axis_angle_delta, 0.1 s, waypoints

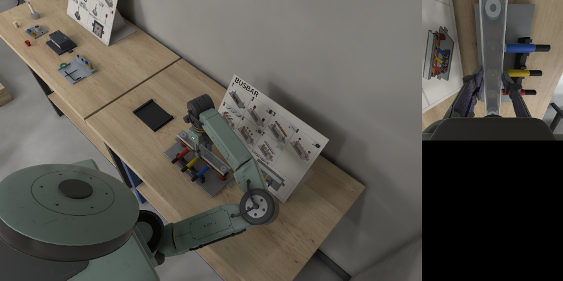R 571 218 83, 0 0 -100, -98 -19 0, 37. Base. Camera 222 -347 1086, 33 48 -82, 82 -57 0

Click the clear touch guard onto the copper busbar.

position: 0.0 0.0 -1.2; rotation: -0.10 -0.39 -0.92 0.7; gripper: 2.6
base: 0.0 0.0 0.0
